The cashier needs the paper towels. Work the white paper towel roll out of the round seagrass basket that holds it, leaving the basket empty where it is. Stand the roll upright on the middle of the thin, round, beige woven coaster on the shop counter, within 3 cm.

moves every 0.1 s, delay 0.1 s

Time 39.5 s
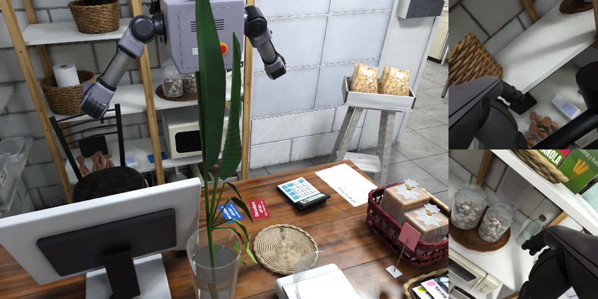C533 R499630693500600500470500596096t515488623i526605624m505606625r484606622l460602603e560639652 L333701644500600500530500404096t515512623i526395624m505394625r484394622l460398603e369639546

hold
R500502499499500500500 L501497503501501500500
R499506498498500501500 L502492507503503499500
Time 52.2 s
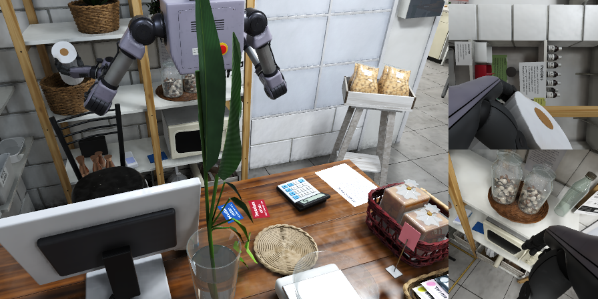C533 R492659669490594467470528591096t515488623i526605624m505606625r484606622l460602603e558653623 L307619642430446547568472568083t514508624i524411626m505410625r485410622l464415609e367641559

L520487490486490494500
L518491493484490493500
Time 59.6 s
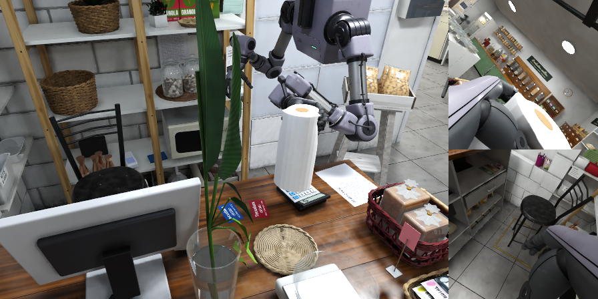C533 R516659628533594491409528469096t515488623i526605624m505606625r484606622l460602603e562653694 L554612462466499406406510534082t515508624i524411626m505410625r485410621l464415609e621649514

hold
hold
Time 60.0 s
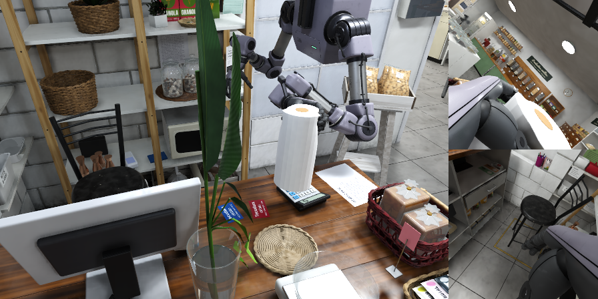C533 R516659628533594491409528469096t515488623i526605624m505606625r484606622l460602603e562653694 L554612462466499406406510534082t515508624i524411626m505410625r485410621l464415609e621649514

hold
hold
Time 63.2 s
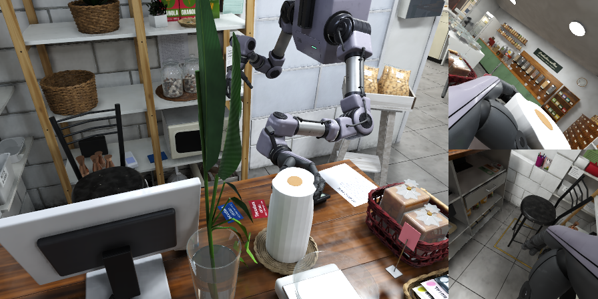C533 R516659628533594491409528469096t515488623i526605624m505606625r484606622l460602603e562653694 L542634410472513405405509530082t515508624i524411626m505410625r485410621l464415609e606633494

hold
hold
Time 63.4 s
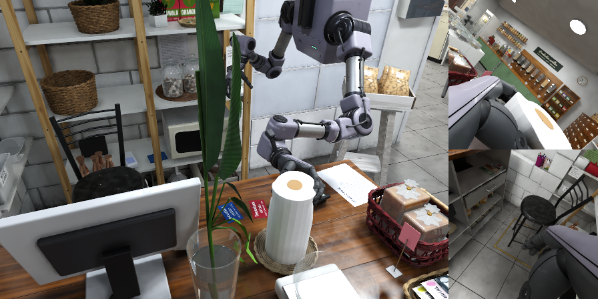C533 R516659628533594491409528469096t515488623i526605624m505606625r484606622l460602603e562653694 L542636409471513405405509530082t515508624i524411626m505410625r485410621l464415609e606634494

hold
Lr500501500
Lt499499500i501495499m500494499r499493499l498493498
Lt499514494i502477493m500482496r498478494l495479491
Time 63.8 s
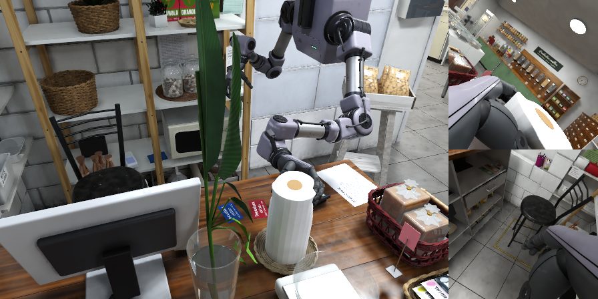C533 R516659628533594491409528469096t515488623i526605624m505606625r484606622l460602603e562653694 L542636409471513405405508530082t516508624i524411626m505410625r485410621l464415609e606634494

Lt500523487i504467486m500471490r497467487l493469482
Lt500521486i503471485m500471487l494474482
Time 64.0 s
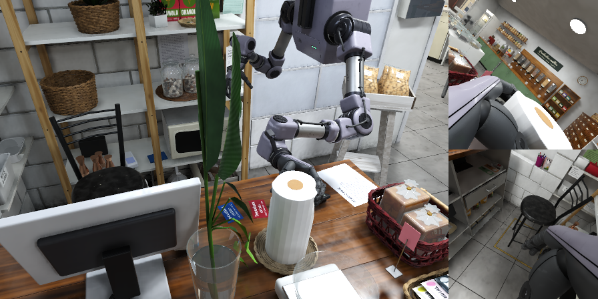C533 R516659628533594491409528469096t515488623i526605624m505606625r484606622l460602603e562653694 L542636409471513405405508530096t515513623i525401623m505402624r484400620l462406606e606634494

Li502485491l497487489
Lr500495497l499495495
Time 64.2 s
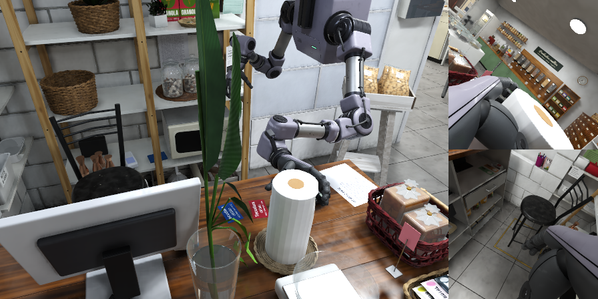C533 R516659628533594491409528469096t515488623i526605624m505606625r484606622l460602603e562653694 L542636409471513405405508530096t515527615i528378613m505381616r482378611l457384593e606634494

Lt500502498
L500500501
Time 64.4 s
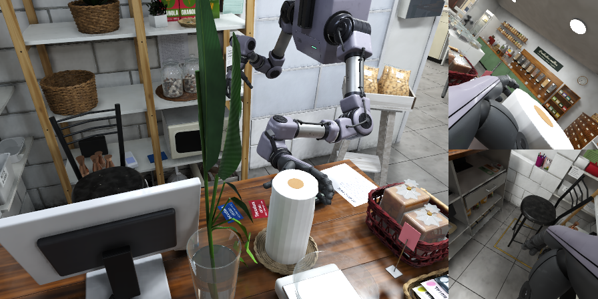C533 R516659628533594491409528469096t515488623i526605624m505606625r484606622l460602603e562653694 L542636409471513405405508530096t515532610i528374610m505373611r482374608l456380589e606634494

L502498506
L504495514
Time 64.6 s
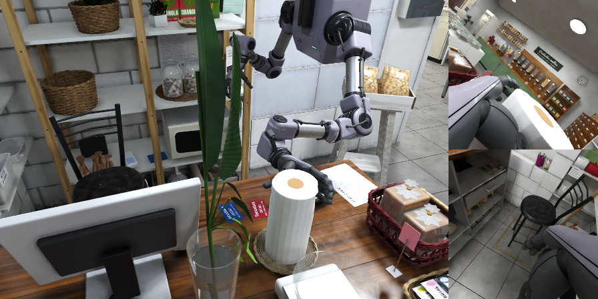C533 R516659628533594491409528469096t515488623i526605624m505606625r484606622l460602603e562653694 L542636410471513405405508530096t515533610i528374610m505373611r482373608l456379588e606634494

L507492522
L509489530
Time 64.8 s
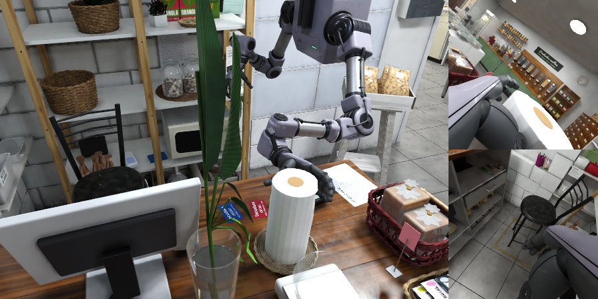C533 R516659628533594491409528469096t515488623i526605624m505606625r484606622l460602603e562653694 L543635412471513405405508530096t515533610i528374610m505373611r482373608l456379588e608634494

L511488537
L512487544499500499500
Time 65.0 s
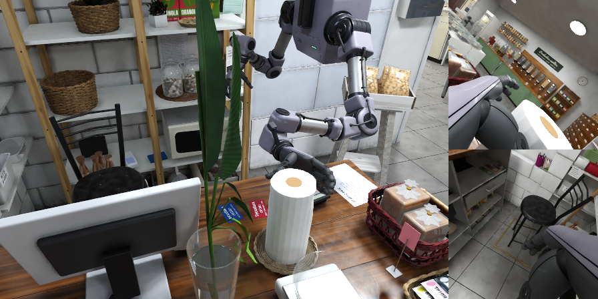C533 R516659628533594491409528469096t515488623i526605624m505606625r484606622l460602603e562653694 L545633418471513405405508530096t515533610i528374610m505373611r482373608l456379588e612634494

L512490545497501499500
L510494543495502499500
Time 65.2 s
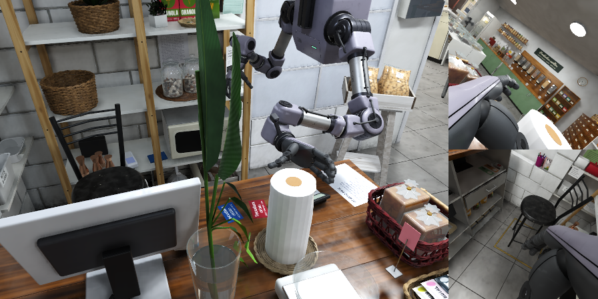C533 R516659628533594491409528469096t515488623i526605624m505606625r484606622l460602603e562653694 L547630427471513405405509530096t515533610i528374610m505373611r482373608l456379588e616635495

L507497534495502499500
L505498525496502500500
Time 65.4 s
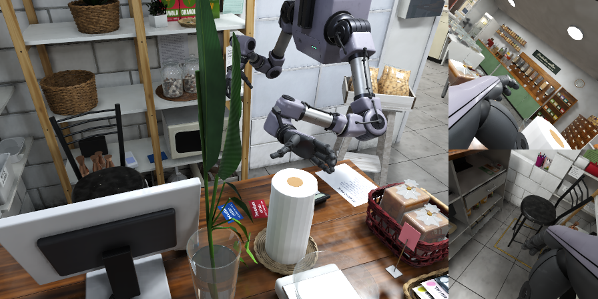C533 R516659628533594491409528469096t515488623i526605624m505606625r484606622l460602603e562653694 L549629436470511405406511532096t515533610i528374610m505373611r482373608l456379588e620637498

L503499513497501500500
hold
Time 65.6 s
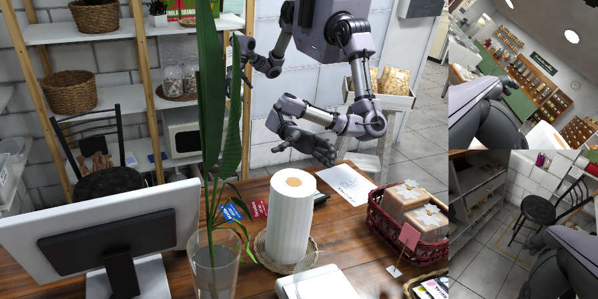C533 R516659628533594491409528469096t515488623i526605624m505606625r484606622l460602603e562653694 L551628442468508406406512533096t515533610i528374610m505373611r482373608l456379588e622640501

hold
hold
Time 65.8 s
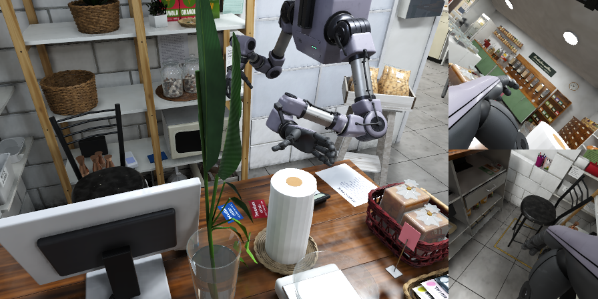C533 R516659628533594491409528469096t515488623i526605624m505606625r484606622l460602603e562653694 L551628443468507406406513533096t515533610i528374610m505373611r482373608l456379588e622641502

hold
hold
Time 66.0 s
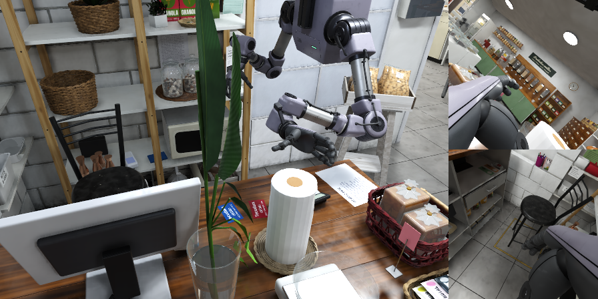C533 R516659628533594491409528469096t515488623i526605624m505606625r484606622l460602603e562653694 L551628443468507405406513533096t515533610i528374610m505373611r482373608l456379588e622641502

hold
hold
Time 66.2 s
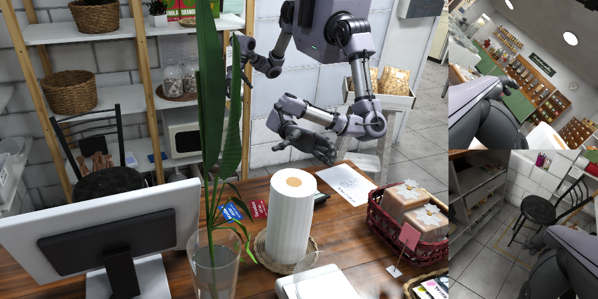C533 R516659628533594491409528469096t515488623i526605624m505606625r484606622l460602603e562653694 L551628443468507405406513533096t515533610i528374610m505373611r482373608l456379588e622641502

hold
hold
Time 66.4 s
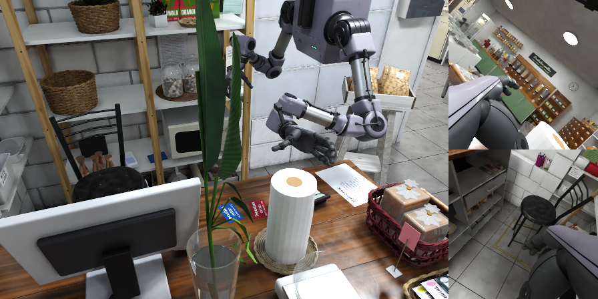C533 R516659628533594491409528469096t515488623i526605624m505606625r484606622l460602603e562653694 L551628443468507405406513533096t515533610i528374610m505373611r482373608l456379588e622641502

hold
hold
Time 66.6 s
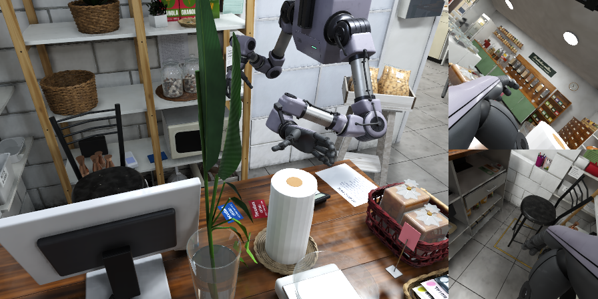C533 R516659628533594491409528469096t515488623i526605624m505606625r484606622l460602603e562653694 L551628443468507405406513533096t515533610i528374610m505373611r482373608l456379588e622641502

hold
hold
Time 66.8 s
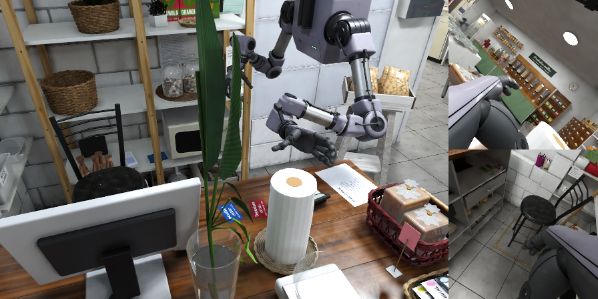C533 R516659628533594491409528469096t515488623i526605624m505606625r484606622l460602603e562653694 L551628443468507405406513533096t515533610i528374610m505373611r482373608l456379588e622641502

hold
hold
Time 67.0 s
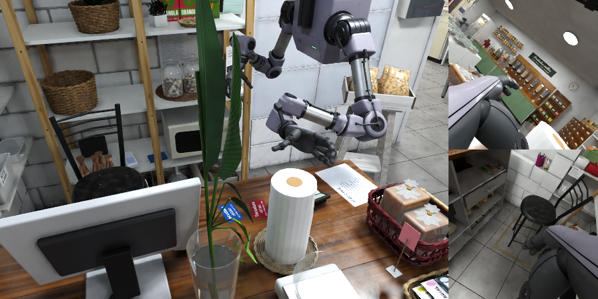C533 R516659628533594491409528469096t515488623i526605624m505606625r484606622l460602603e562653694 L551628443468507405406513533096t515533610i528374610m505373611r482373608l456379588e622641502

hold
hold
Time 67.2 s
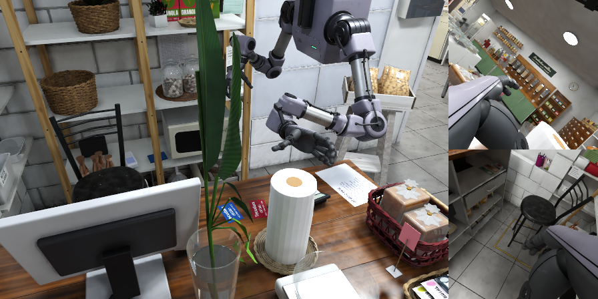C533 R516659628533594491409528469096t515488623i526605624m505606625r484606622l460602603e562653694 L551628443468507405406513533096t515533610i528374610m505373611r482373608l456379588e622641502

done
